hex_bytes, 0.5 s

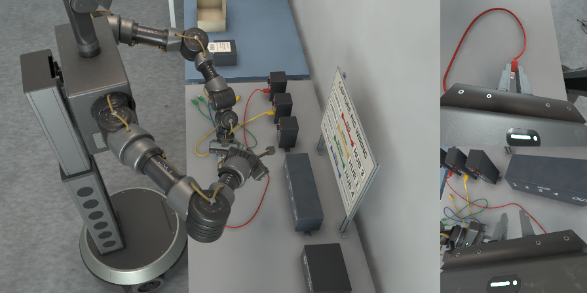R 150 1165 854, 41 77 48, 58 19 -79, 25. L 18 1295 918, -5 78 -63, -97 11 21, 13. Base. Camera 2139, 0 78 63, 100 0 0

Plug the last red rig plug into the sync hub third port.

8043B39AEBE4775835C666ED6A15A0A0A902BC1FFF800800800
